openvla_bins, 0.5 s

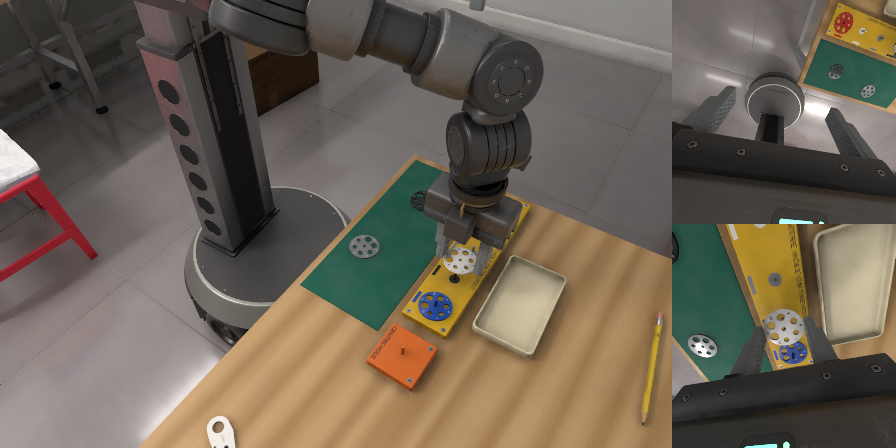R 177 46 725, 4 67 74, 81 41 -42, 47. L 231 -352 753, 4 67 74, -53 64 -56, 110. Camera 628, -4 -67 -74

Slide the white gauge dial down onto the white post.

166 90 162 128 128 128 87 128 128 128 128 128 128 255
